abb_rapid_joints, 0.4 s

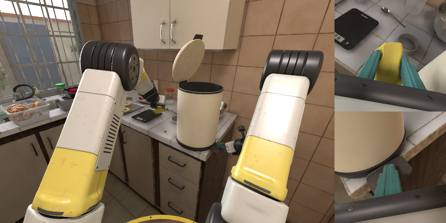R joints 35 32 -10 121 106 46 24, 606 -402 32, 80 21 -56, 25 -97 0, 0. L joints -34 39 -23 86 42 12 138, 821 -86 200, 72 -28 -63, -37 -93 0, 41. Camera -45 -14 547, 91 -12 -40, -14 -99 0
T_ROB_R: MoveAbsJ [35.2,32.2,-10.4,120.5,106.0,46.2,24.2], vmax, fine, tool0;
T_ROB_R: g_MoveTo 0.0;
T_ROB_L: MoveAbsJ [-33.7,39.0,-22.7,85.5,42.4,12.0,138.1], vmax, fine, tool0;
T_ROB_L: g_MoveTo 40.8;

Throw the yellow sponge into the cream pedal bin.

T_ROB_R: MoveAbsJ [35.0,32.7,-10.4,120.4,106.1,45.5,24.2], vmax, fine, tool0;
T_ROB_L: MoveAbsJ [-37.9,26.0,-24.2,94.2,38.9,17.3,135.7], vmax, fine, tool0;
T_ROB_L: g_MoveTo 38.2;
